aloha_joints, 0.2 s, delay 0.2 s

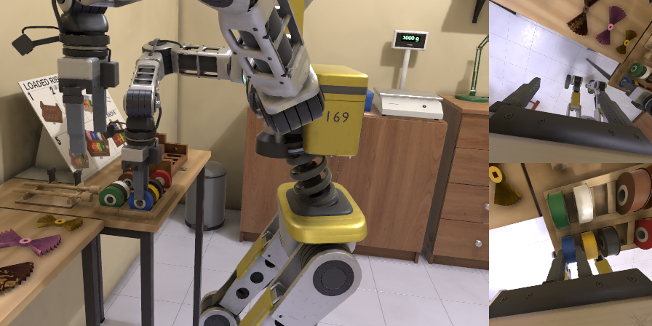R joints 91 23 -106 116 -96 76 -76, 334 -43 57, 0 0 -100, -18 -98 0, 20. L joints -28 132 43 117 125 -80 48, 363 233 268, 0 0 -100, 0 -100 0, 110. Torso joints 364. Base. Camera 160 914 458, -6 -95 -31, -100 4 6
[-0.489, 2.296, 0.746, 2.034, 2.187, -1.401, 0.846, 1.00, 1.590, 0.408, -1.846, 2.029, -1.677, 1.324, -1.331, 0.18, 0.364, 0.000, 0.000, 0.000]

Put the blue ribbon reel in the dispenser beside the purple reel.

[-0.488, 2.296, 0.746, 2.034, 2.187, -1.401, 0.846, 1.00, 1.684, 0.448, -1.755, 2.063, -1.547, 1.404, -1.359, 0.00, 0.364, 0.000, 0.000, 0.000]
